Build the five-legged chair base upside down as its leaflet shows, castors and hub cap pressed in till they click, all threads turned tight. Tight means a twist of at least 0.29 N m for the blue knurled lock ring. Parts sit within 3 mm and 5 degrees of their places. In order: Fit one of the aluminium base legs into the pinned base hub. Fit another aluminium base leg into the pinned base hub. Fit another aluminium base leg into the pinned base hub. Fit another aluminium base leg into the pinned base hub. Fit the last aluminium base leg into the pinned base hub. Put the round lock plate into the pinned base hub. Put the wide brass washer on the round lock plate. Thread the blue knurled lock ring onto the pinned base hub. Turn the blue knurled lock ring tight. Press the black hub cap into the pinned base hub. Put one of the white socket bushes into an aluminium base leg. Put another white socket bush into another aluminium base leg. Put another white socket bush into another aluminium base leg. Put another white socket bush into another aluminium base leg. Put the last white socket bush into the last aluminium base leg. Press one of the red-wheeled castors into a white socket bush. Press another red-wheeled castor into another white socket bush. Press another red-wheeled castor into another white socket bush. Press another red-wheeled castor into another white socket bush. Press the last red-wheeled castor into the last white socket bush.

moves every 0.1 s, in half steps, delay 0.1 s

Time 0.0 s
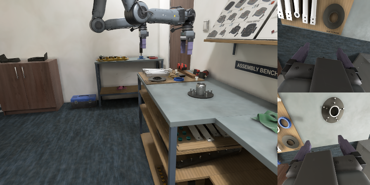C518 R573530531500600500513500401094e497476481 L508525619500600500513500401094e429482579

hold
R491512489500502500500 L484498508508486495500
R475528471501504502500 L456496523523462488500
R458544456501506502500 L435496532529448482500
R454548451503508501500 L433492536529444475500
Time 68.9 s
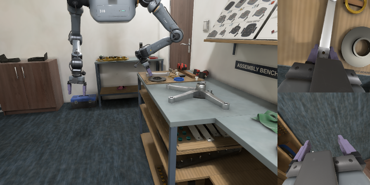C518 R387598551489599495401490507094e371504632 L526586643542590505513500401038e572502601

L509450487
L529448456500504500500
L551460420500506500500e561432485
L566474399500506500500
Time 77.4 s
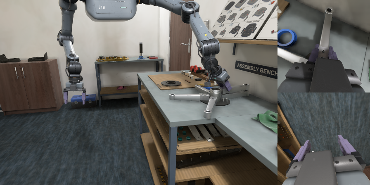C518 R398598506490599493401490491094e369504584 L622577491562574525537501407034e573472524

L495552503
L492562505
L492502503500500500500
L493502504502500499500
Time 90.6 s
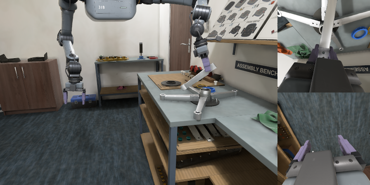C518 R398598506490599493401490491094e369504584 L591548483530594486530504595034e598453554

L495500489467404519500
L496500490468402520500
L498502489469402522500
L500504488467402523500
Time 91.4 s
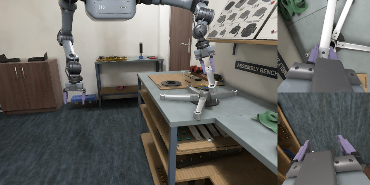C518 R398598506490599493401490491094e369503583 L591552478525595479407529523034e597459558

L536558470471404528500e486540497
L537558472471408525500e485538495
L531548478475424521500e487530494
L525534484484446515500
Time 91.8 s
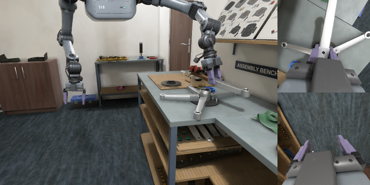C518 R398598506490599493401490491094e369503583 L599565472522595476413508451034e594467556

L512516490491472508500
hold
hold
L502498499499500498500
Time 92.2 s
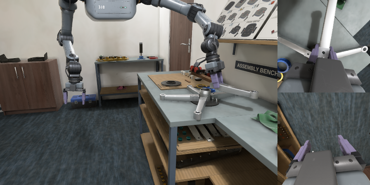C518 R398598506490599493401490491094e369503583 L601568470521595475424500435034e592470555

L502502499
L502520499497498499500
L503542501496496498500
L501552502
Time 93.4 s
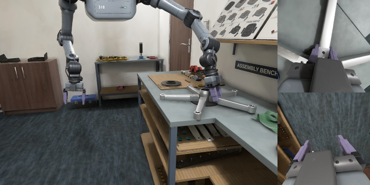C518 R398598506490599493401490491094e369503583 L602587470522594475425500434034e586479551

hold
hold
L502498499
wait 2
L499498498500502500500
hold
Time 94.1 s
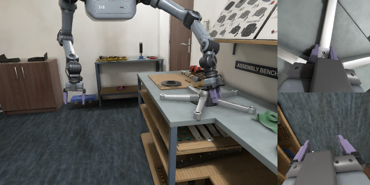C518 R398598506490599493401490491094e369503583 L602588470522594474425500434034e585480551

L499498498499504498500
L499498498499506498500
L499498498500506500500
L498498497500506500500
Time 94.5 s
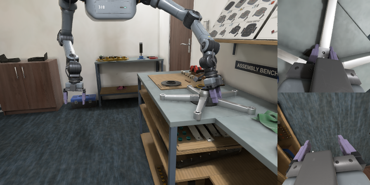C518 R398598506490599493401490491094e369503583 L602588470522594474423500436034e585480551

hold
L499498498499504498500
hold
hold
hold
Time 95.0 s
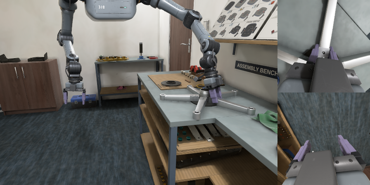C518 R398598506490599493401490491094e369503583 L601588470521594474422500437034e585480551

L499498498499504498500
hold
hold
L500498500500504500500
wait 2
L502498499499496498500
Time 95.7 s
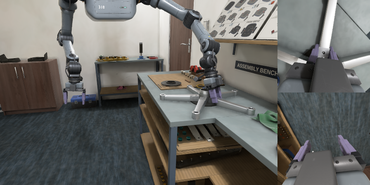C518 R398598506490599493401490491094e369503583 L601588470521594473421500438034e585480551

L503500501499490498511
Le501496497
L503500501500496500500
hold
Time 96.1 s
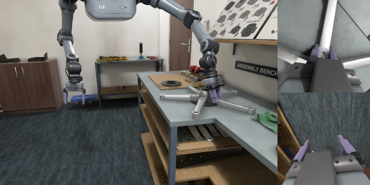C518 R398598506490599493401490491094e369503583 L601588470522594474424500435035e585480550

L500500500
hold
L500496500
L500472500
L498446497500504500500
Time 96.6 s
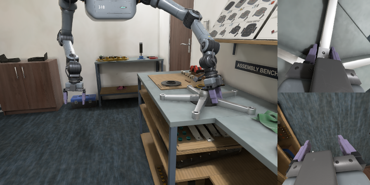C518 R398598506490599493401490491094e369503583 L601588470522594475425500434045e585480550

L482430483501518502500
L459430465502536503507
L428454439503560505500
L404480416503580505516e477488434
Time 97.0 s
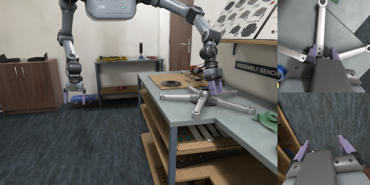C518 R398598506490599493401490491094e369503583 L597574466518594472416500446045e589474552

L392494408498588504500
L393500407492588503521
L399516415488582500500
L407526421486574500500
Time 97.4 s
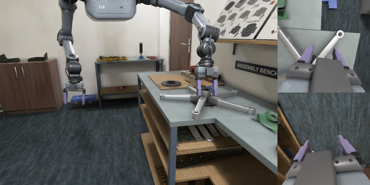C518 R398598506490599493401490491094e369503583 L575572446495594467400497508066e582473536

L429532441487556501500
L456526461488536500500
L482516483494518499500
hold
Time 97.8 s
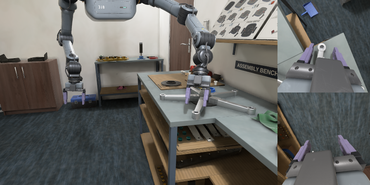C518 R398598506490599493401490491094e369503583 L559578432479591463413500550066e568476522

hold
hold
hold
hold
L498500501
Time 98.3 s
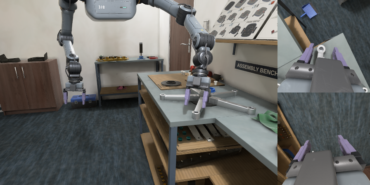C518 R398598506490599493401490491094e369503583 L558578432478591464414500552066e567476521

hold
hold
hold
L500514500
L500528500
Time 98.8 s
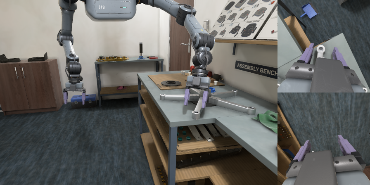C518 R398598506490599493401490491094e369503583 L558578432478591464414500552066e567476521

L497532499
L499532498
L500530500
L500526500
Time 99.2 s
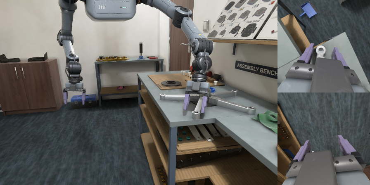C518 R398598506490599493401490491094e369503583 L558585432478591464414500552066e560480518

L500516500
hold
hold
L503498501500500500466
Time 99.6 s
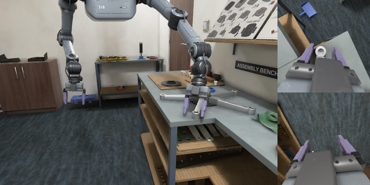C518 R398598506490599493401490491094e369503583 L558589432478591464414500552066e555482516

hold
hold
hold
hold
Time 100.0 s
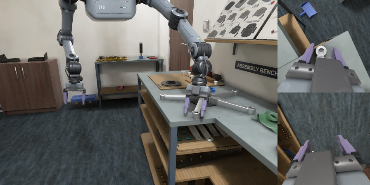C518 R398598506490599493401490491094e369503583 L558589432478591464414500552055e555481516

hold
hold
hold
L498500501500500500517
hold
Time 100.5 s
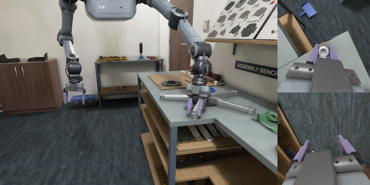C518 R398598506490599493401490491094e369503583 L558588432478591464414500552035e555481516

hold
hold
hold
hold
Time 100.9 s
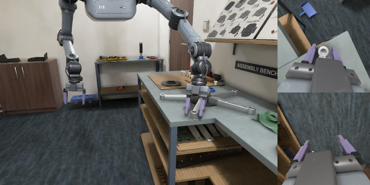C518 R398598506490599493401490491094e369503583 L558588432478591464414500552052e555481517

L505488504
L510464515
L514448536502500499500
L514442562503500498500
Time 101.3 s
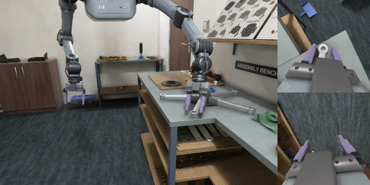C518 R398598506490599493401490491094e369503583 L559583434479591464414500551052e563480520

L507448586506498498500
L500462612511498498500
L494476629512498497506
L494484636511496495500
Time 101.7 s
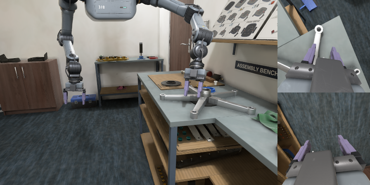C518 R398598506490599493401490491094e369504584 L561573456482593469413500550052e584474540

L494492639511496495512
L495496638512496497500
L494498636512496497513e530468578
L494502636511498495500e526466574
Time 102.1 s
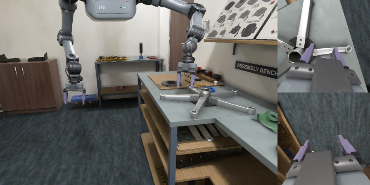C518 R398598506490599493401490491094e369504584 L560571487487596476411499546070e594469561

L497504637511498495507e519468575
L498502639513496494500e516466573
L497502637511496495506e511462569
L497504637511496495500
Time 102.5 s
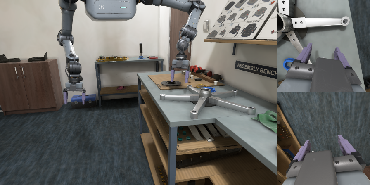C518 R398598506490599493401490491094e369504584 L559571517492598484410500544083e599461578

L497504637511496495503
L499506636511496495500
L499510636513496494500
L498510631510496494500
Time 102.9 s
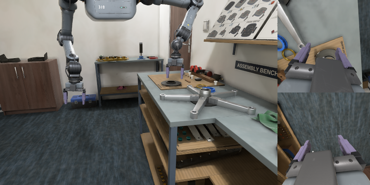C518 R398598506490599493401490491094e369503583 L559572548496600493409500541086e600452593

L497510615508496495500
L499508588507496496500
L501506554505498497500
L501504523
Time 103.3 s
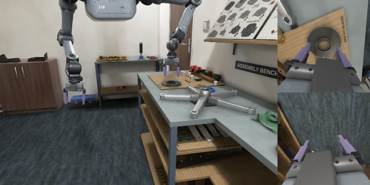C518 R398598506490599493401490491094e369503583 L558574571500600499408501538086e599445600

hold
hold
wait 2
L500520500
L500540500
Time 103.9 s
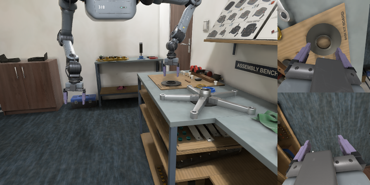C518 R398598506490599493401490491094e369503583 L558575573501600500408501538086e599445601

L500546500501500502500
L501540502
L501530502
L500522500
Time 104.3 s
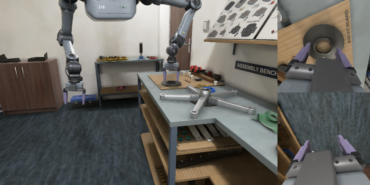C518 R398598506490599493401490491094e369503583 L558584573500600500408500538086e599452598

L500512500
hold
hold
L500498500500500500460
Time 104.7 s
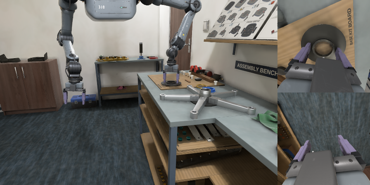C518 R398598506490599493401490491094e369503583 L558587573500600500408500538086e598455597

L499500498500500500460
L500500500500500500460
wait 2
L500500500
hold
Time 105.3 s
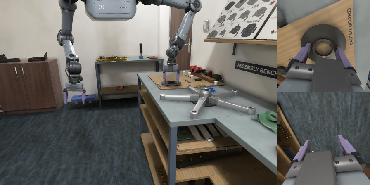C518 R398598506490599493401490491094e369503583 L558587573500600500408500538082e598455597

L500500500500500500460
L500500500500500500490
L500500500500500500490
L500500500500500500490
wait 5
L502474496500498500500
L504446488500494500500
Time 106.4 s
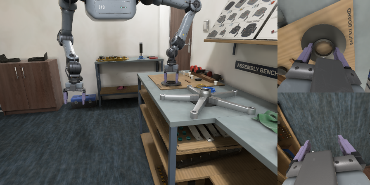C518 R398598506490599493401490491094e369503583 L558586573500600500408500538073e598455597

L515432460500480500500
L525428427500466500500
L532436404500458500500
L536450396500452500500
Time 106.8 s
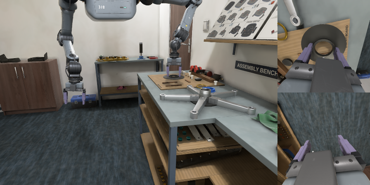C518 R398598506490599493401490491094e369503583 L562571562500600500402500520073e599446599

L537468391500450500500
L539482385499450498500
L539490383499450498500e502538437
L539496385500450500500e500536429
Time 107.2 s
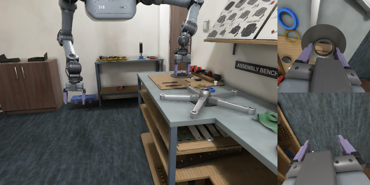C518 R398598506490599493401490491094e369503583 L571565537500600500402500482073e600451591

L540498384500450500500e496536427
L539498385499450498500e491538425
L539500385499450498500e486536421
L539504385500452500500e481534417
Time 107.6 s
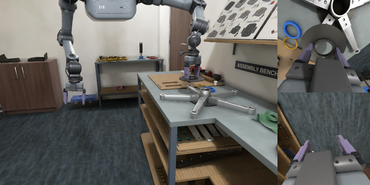C518 R398598506490599493401490491094e369503583 L580565511500600500416500445073e599459575

L538506388499454498500e475532416
L534508400499456498500e471526421
L526508425497466499500e475518438
L518506450499478498500e481512455
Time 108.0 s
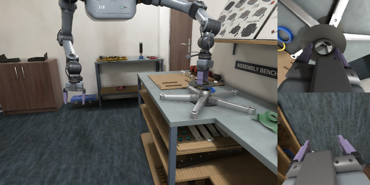C518 R398598506490599493401490491094e369503583 L587567488500600500440500420073e594466556

L511502476499488498500
hold
L503498501500500500500
hold
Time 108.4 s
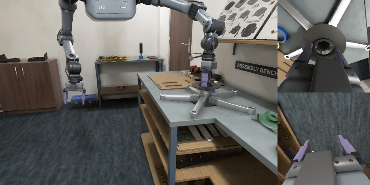C518 R398598506490599493401490491094e369504583 L589568484500600500447500415073e591468550

L500498500
L500500500
L500510500
L500518500
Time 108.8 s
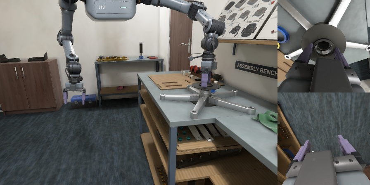C518 R398598506490599493401490491094e369504583 L589569484500600500446500416073e591468550

L500518500
L502516499
L502516499
L500516500
